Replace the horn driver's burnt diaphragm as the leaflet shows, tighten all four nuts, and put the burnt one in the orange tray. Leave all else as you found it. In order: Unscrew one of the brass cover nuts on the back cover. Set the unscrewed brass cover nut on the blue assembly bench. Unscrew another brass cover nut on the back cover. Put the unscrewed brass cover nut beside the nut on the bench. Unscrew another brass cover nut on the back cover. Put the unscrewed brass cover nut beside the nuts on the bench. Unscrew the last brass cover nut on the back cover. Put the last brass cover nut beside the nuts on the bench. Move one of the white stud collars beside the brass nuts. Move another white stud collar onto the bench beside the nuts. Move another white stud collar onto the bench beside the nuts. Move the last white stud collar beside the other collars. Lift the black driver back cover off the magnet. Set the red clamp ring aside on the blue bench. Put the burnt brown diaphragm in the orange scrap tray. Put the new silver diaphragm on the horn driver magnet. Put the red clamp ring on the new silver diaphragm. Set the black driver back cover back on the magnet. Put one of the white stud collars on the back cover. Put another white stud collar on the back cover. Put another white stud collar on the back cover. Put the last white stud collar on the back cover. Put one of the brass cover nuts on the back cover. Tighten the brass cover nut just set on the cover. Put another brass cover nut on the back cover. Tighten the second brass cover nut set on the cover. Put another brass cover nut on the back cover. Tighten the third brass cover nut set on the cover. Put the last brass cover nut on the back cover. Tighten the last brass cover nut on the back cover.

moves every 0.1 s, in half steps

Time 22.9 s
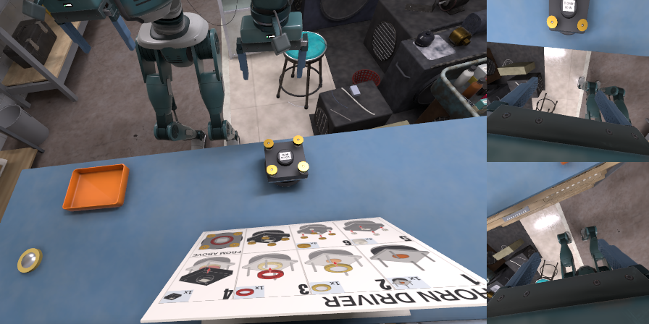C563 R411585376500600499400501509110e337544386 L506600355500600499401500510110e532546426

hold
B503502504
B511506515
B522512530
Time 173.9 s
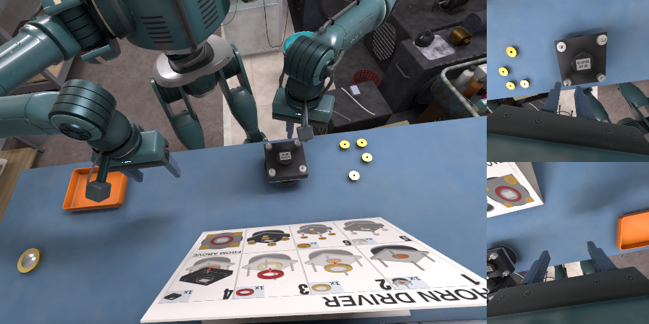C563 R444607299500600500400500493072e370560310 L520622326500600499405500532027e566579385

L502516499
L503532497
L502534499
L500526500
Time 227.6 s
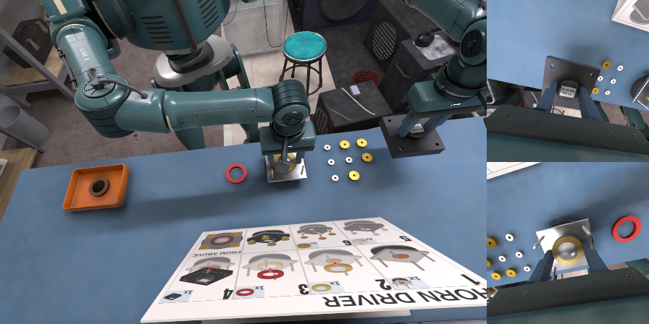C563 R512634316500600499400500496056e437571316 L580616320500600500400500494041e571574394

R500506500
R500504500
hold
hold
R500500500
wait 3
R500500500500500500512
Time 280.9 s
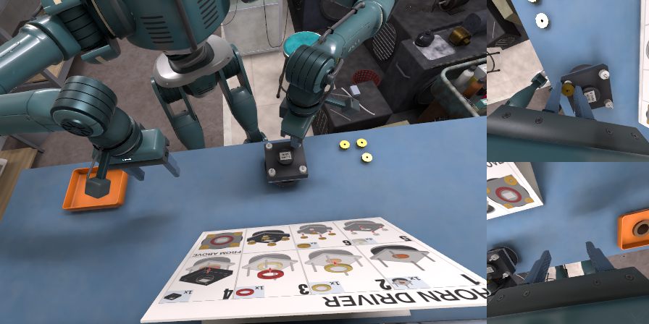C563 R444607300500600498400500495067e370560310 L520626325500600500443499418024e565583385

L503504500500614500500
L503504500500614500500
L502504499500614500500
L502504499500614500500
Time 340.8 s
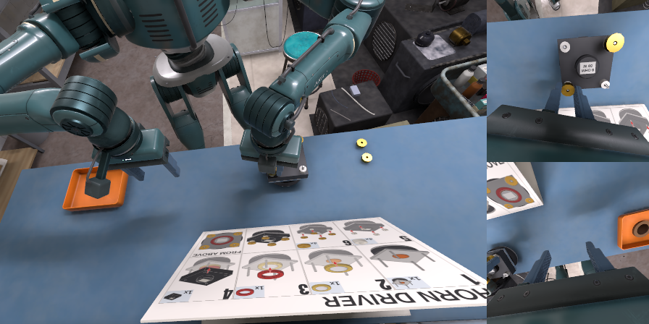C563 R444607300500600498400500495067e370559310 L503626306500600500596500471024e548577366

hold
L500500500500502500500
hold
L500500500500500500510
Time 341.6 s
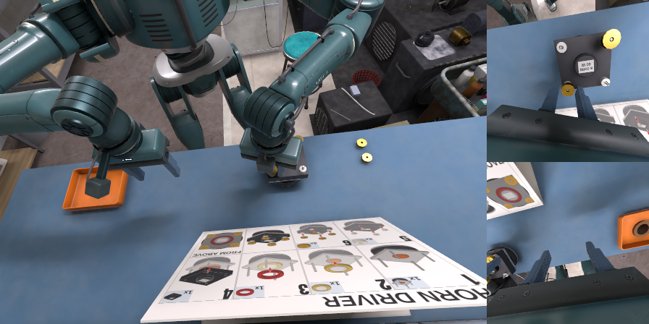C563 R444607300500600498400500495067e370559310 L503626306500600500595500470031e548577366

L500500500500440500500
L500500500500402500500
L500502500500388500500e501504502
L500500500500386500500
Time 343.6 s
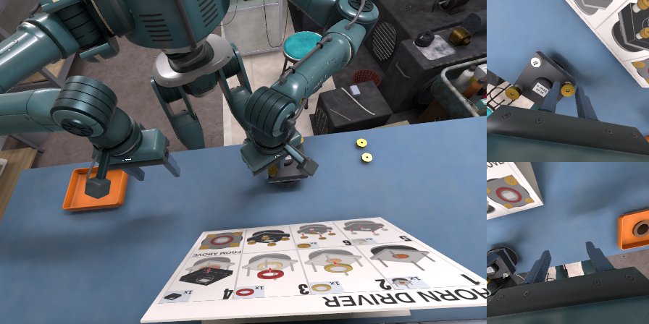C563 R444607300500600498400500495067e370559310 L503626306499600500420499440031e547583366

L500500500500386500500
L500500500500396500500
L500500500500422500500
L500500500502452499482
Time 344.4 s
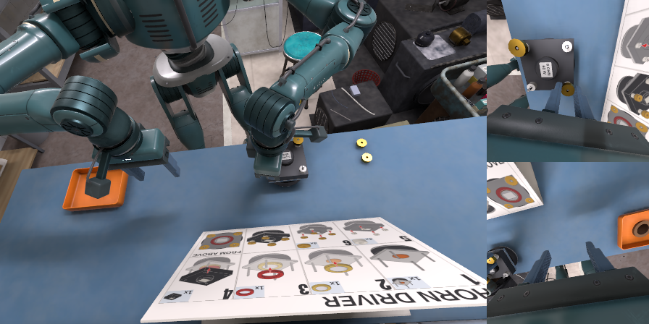C563 R445607300500600498400500495067e370559310 L503626306500600500479500402023e547585366

L500500500498564501500
L500500500498602501500
L500500500500616500500e504488502
L500500500500616500500
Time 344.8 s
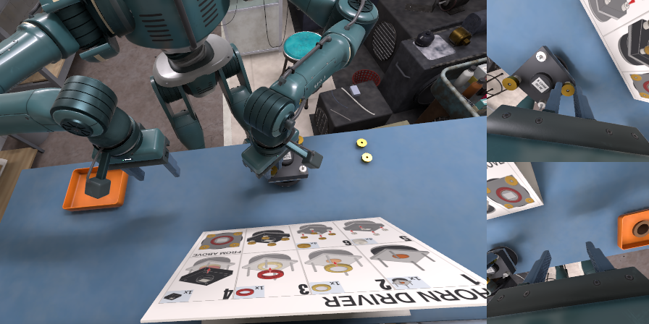C563 R445607300500600498400500495067e370559310 L503626306500600500425500433023e547583366

L500500500500618500500
L500500500500618500500e503488500
L500500500501618502500
L500500500501618502500
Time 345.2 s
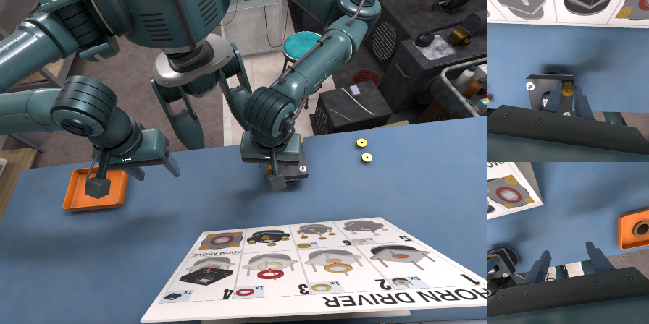C563 R444607300500600498400500495067e370559310 L503626306500600500403500525023e548581366

L500500500501618502500
L500500500500618503500
L500500500501618502500e504488502
L500500500500620500500
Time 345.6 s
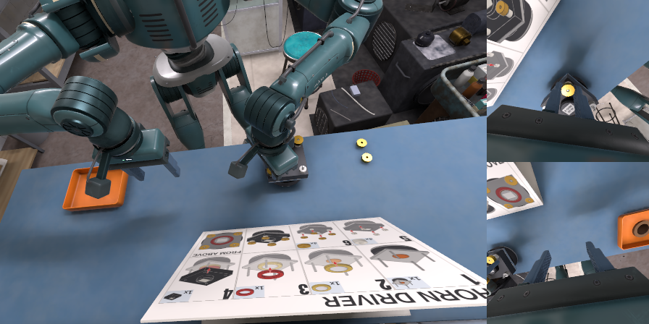C563 R444607300500600498400500495067e370559310 L503626306500600500448500586023e548580366

L500500500500620500500
L500500500500608500500
L500500500500582500500
L500500500500562500500
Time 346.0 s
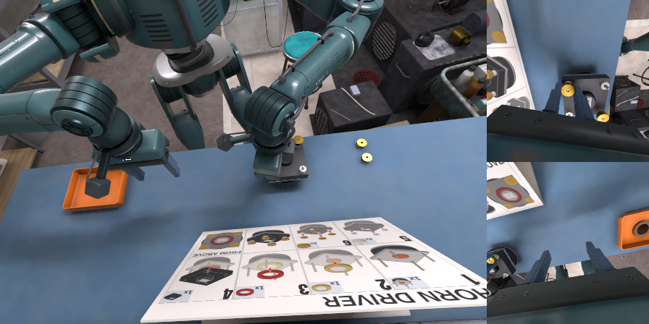C563 R444607300500600498400500495067e370559310 L503626306500600499522501598023e548579366

L500500500500554500500
L500500500500552500500e499494498
L500500500500552500500
L500500500500548500500
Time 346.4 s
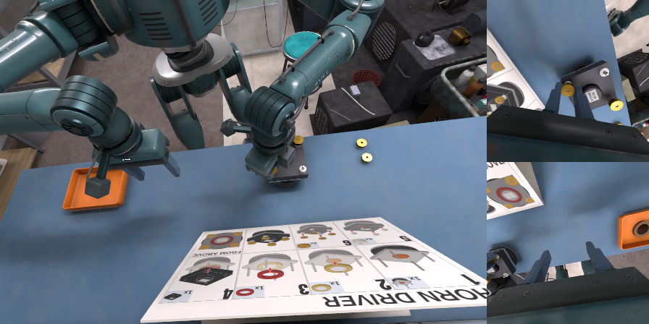C563 R445607300500600498400500495067e370559310 L503626306500600499561501579023e548578366

L500500500500534500500
L500500500500524500500
R500500500 L500500500500498500500
hold
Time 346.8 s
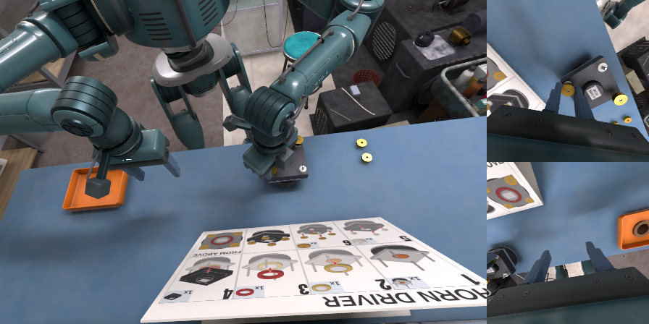C563 R445607300500600498400500495067e370559310 L503626306500600499567501574023e548578366

hold
hold
hold
L500500500500500500510
hold
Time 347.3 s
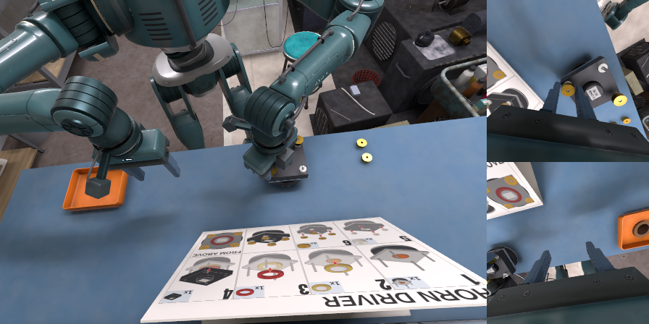C563 R445607300500600498400500495067e370559310 L503626306500600499567501574028e548578366

hold
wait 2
L500492500
L503482500500498500500
L521478504500482500500
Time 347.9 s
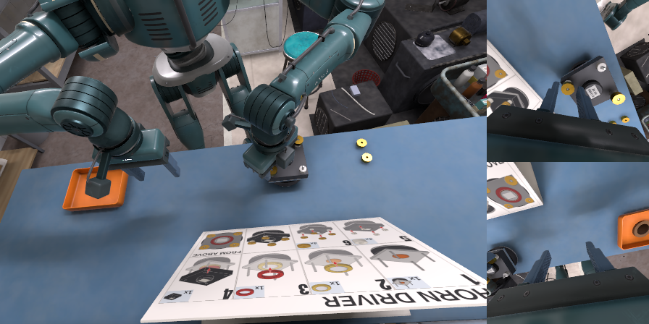C563 R444607300500600498400500495067e370559310 L504625306500600499567501574033e548577366

L547482511500460500500
L579490518500438500500
L604494524500418500500
L617496526500410500500e555496558
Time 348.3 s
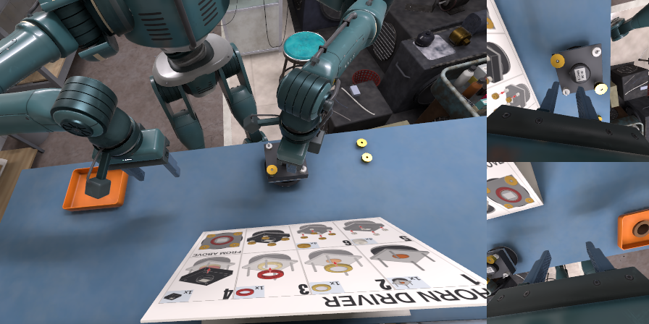C563 R444607300500600498400500495067e370559310 L516622309500600499537501593033e557577374

L622498527500408500500e551494559
L622504527500406500500e544498557
L621512528501406502500
L617526526503406500500
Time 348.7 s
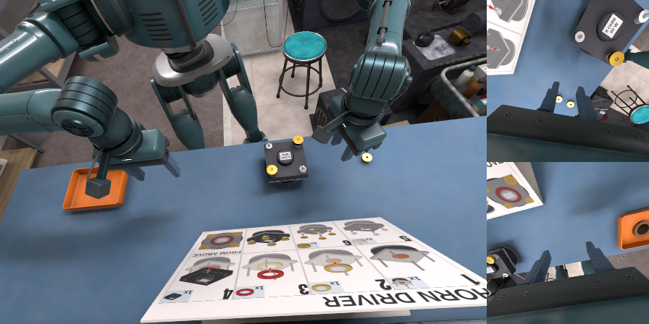C563 R444608300500600498400500495067e370559310 L543622315500600499468501595033e567577387

L605544525502408499500
L579562518500408497500
L548568512499408498500
L523556507500422500500e501522507
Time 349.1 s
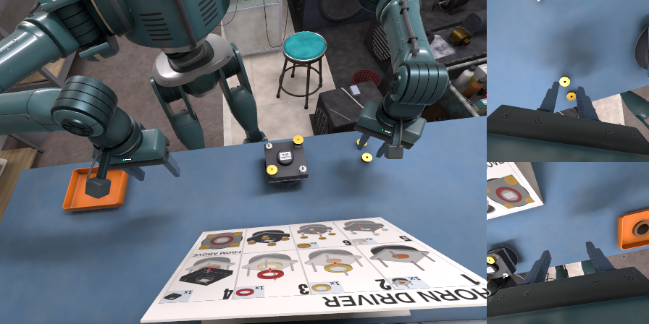C563 R445607300500600498400500495067e370559310 L564635319500600499410500544033e570583394

L510540502500440500500e498514501
L502522499500462500500e499504498
L500512500500482500500e499502496
hold
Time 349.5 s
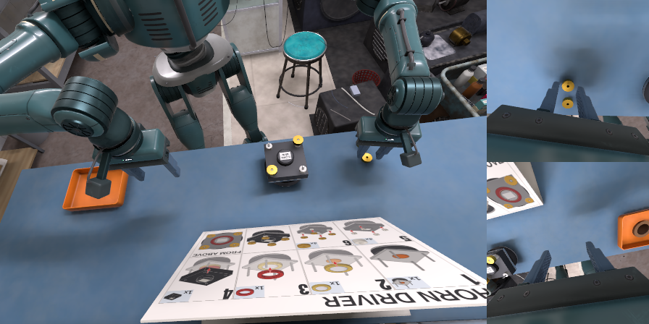C563 R444607300500600498400500495067e370559310 L565640319499600500401499514033e570584394

hold
L500500500500500500500
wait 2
L498504501
L498508501
L500512500
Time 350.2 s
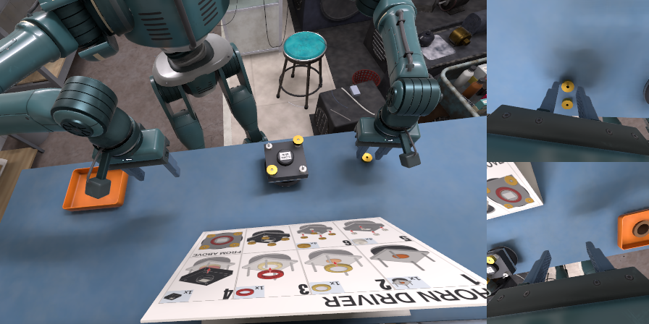C563 R444607300500600498400500495067e370559310 L565641320499600500401499513033e570585394

L500512500
L499512498
L499510498
L500508500
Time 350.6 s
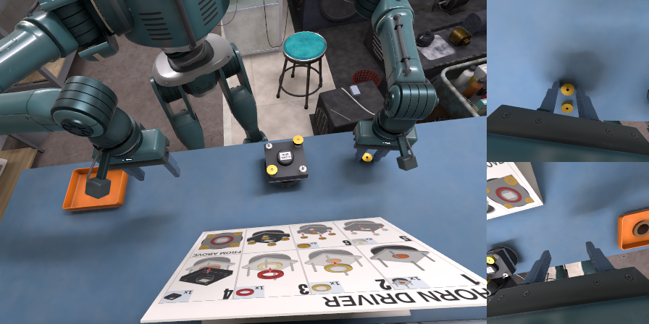C563 R444607300500600498400500495067e370559310 L565644319499600500401499514033e570586394

hold
hold
L500500500
hold
L500500500500500500482
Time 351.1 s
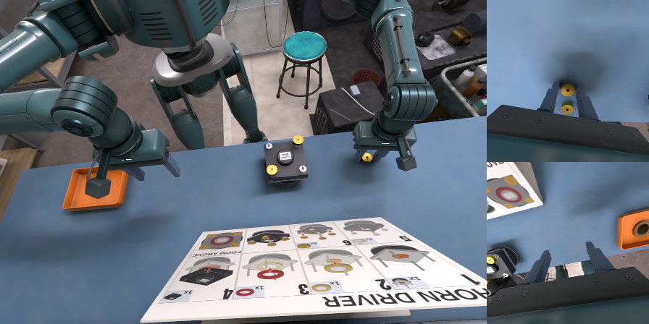C563 R445607300500600498400500495067e370559310 L565644319499600500401499514032e570586394

hold
hold
hold
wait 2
L500488500
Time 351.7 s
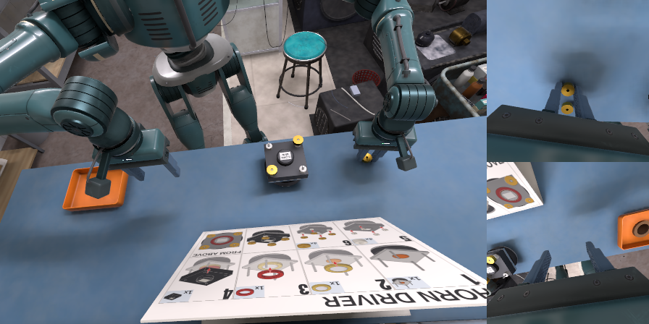C563 R445607300500600498400500495067e370559310 L565644319499600500401499514024e570586394

L500474500500496500500
L497458497499476498500
L492448496500454500500
L477440493502428499500
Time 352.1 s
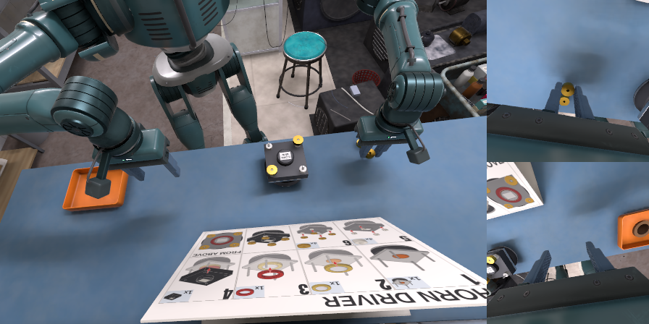C563 R445607300500600498400500495067e370559310 L564636319500600499400500496024e570583394

L457434488502408499500
L436438482500400500500e488480469
L419450476500400500500e480484460
L409466473500398500500e475492456
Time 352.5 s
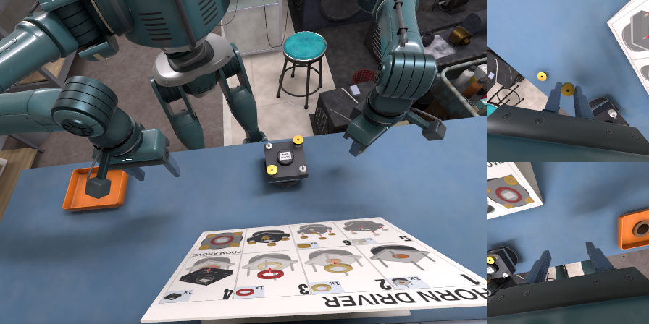C563 R445607300500600498400500495067e370559310 L554625316500600500421500438024e567580388

L405480472500398500500e468498451
L409490473500398500500
L416496476500400500500
L430500480500400500500
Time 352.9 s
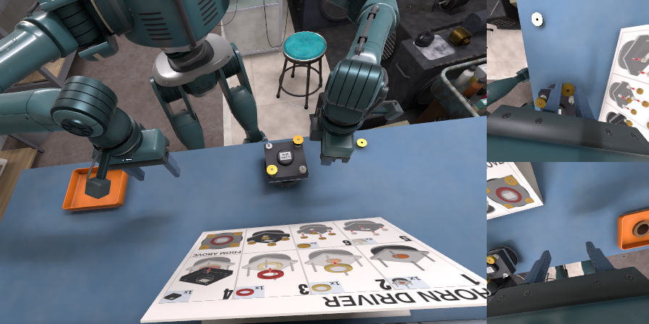C563 R445607300500600498400500495067e370559310 L531621310500600500494500400024e560580378

L445502483499402498500
L460506489499416498500e481502479
L475506495498438501500e491504492
L489506496498462501500e496508498
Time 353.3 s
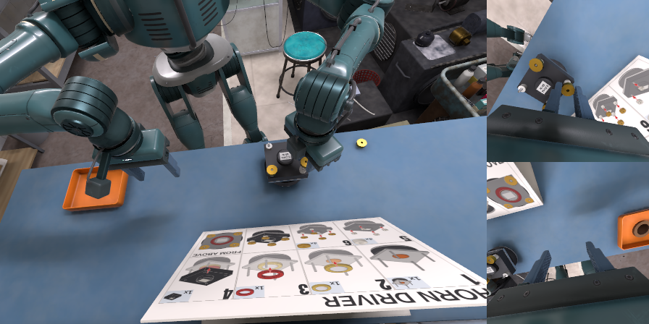C563 R444607300500600498400500495067e370559310 L522622308500600500549500413024e555582373

L496504498500484500500e496502495
hold
L500500500500498500500
hold
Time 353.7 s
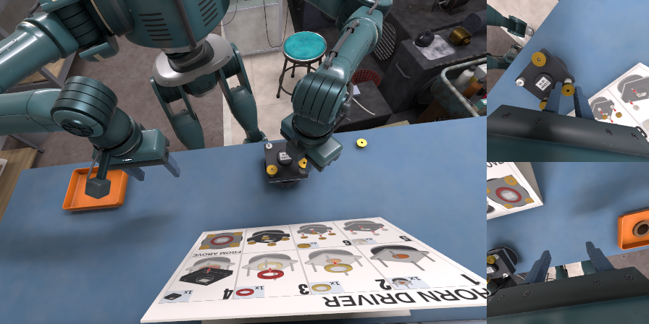C563 R444607300500600498400500495067e370559310 L521622307500600500559500419024e555582373

L500500500
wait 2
L500502500
L500504500
L500506500
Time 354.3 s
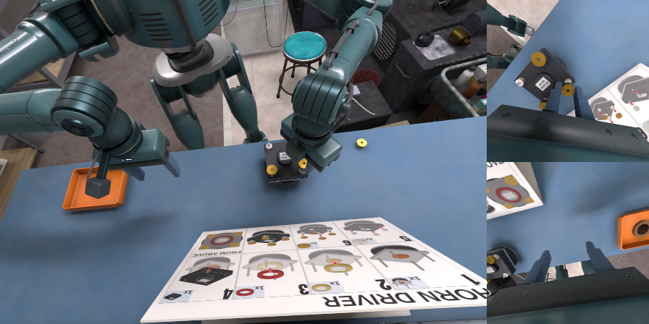C563 R445607300500600498400500495067e370559310 L521623307500600500559500419024e555582373

L500508500
L500512500
L500512500
L500512500
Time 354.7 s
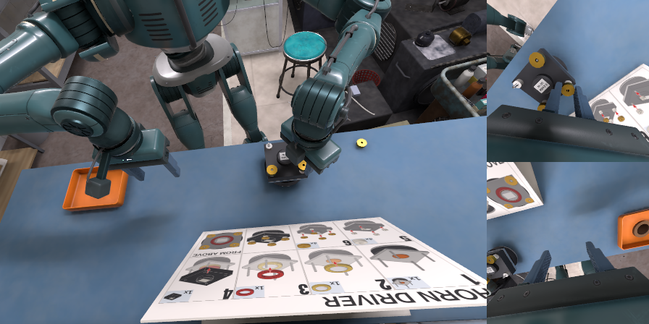C563 R445607300500600498400500495067e370559310 L521625307500600500559500419024e555584373

L500508500
L500504500
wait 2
L500504500500548500500
L500504500500594500500
